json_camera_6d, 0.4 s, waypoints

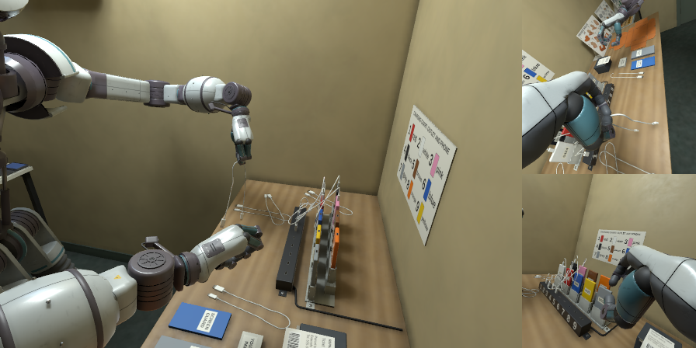R -31 192 738, 43 39 81, 75 -66 -8, 9, tips 24 38 134, 26 79 136, 9 54 93. L -72 -41 1097, -1 90 44, -33 -41 85, 0, tips 24 -49 133, 28 -66 135, 9 -56 79. Base. Camera 718, 2 -90 -44
{"right": {"position": [-0.031, 0.192, 0.738], "rotation": [-0.499, -0.645, 0.578, 0.751, -0.655, -0.083], "gripper": 0.009, "thumb": [0.024, 0.038, 0.134], "index": [0.026, 0.079, 0.136], "middle": [0.009, 0.054, 0.093]}, "left": {"position": [-0.072, -0.041, 1.097], "rotation": [-0.942, 0.137, -0.305, -0.334, -0.415, 0.846], "gripper": 0.000, "thumb": [0.024, -0.049, 0.133], "index": [0.028, -0.066, 0.135], "middle": [0.009, -0.056, 0.079]}, "base": [0.000, 0.000, 0.000]}

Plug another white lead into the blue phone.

{"right": {"position": [-0.032, 0.192, 0.738], "rotation": [-0.499, -0.646, 0.578, 0.752, -0.654, -0.083], "gripper": 0.009, "thumb": [0.024, 0.038, 0.134], "index": [0.026, 0.079, 0.136], "middle": [0.009, 0.054, 0.092]}, "left": {"position": [-0.047, 0.109, 1.044], "rotation": [-0.957, 0.108, -0.267, -0.288, -0.423, 0.859], "gripper": 0.000, "thumb": [0.024, -0.053, 0.131], "index": [0.028, -0.062, 0.134], "middle": [0.009, -0.055, 0.079]}, "base": [0.000, 0.000, 0.000]}
